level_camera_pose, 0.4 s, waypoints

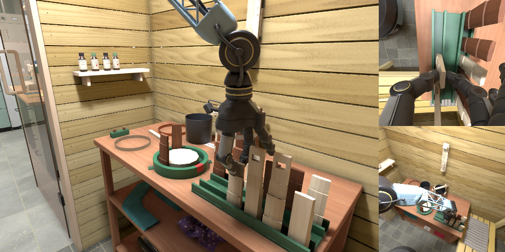R 122 272 514, 6 100 6, 73 -8 67, 5, tips 0 -16 175, 30 116 164, 0 13 178, -30 114 166. Camera 1191, 0 31 95, 100 0 0
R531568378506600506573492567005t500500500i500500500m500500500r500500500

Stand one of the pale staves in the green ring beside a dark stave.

R523557386506600506567491574000t500513494i500487509m500479490r500492505
